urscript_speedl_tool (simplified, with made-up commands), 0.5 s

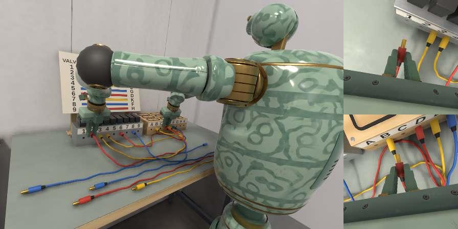R 5 288 944, -20 93 31, 84 0 55, 15. L -306 289 675, -20 96 18, 66 0 75, 15. Base. Camera 378, 3 23 97, 99 -15 0

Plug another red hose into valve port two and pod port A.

right: speedl(in_tool([0.017, -0.077, 0.091, 0.08, 0.00, -0.21]), a=5)
right: rq_move(254)
left: speedl(in_tool([0.030, 0.054, 0.092, -0.05, 0.01, 0.21]), a=5)
left: rq_move(254)
set_base([0.000, 0.000, 0.000])
